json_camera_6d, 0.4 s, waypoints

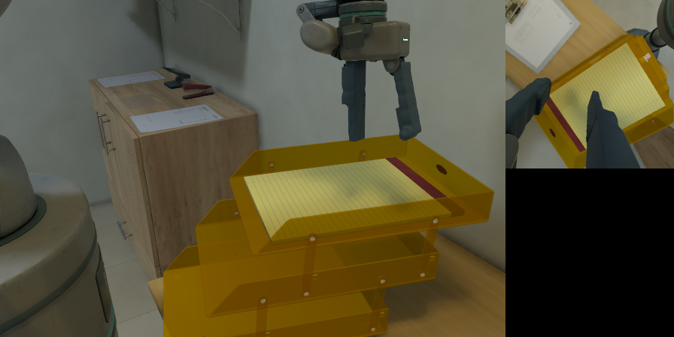R 156 -53 635, 4 97 23, -77 -12 62, 62. Camera 546, -4 -91 -42
{"arm": {"position": [0.156, -0.053, 0.635], "rotation": [-0.633, 0.207, -0.746, -0.773, -0.117, 0.624], "gripper": 0.062}}

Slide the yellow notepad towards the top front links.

{"arm": {"position": [0.114, -0.045, 0.658], "rotation": [-0.167, 0.030, -0.986, -0.979, 0.117, 0.169], "gripper": 0.044}}
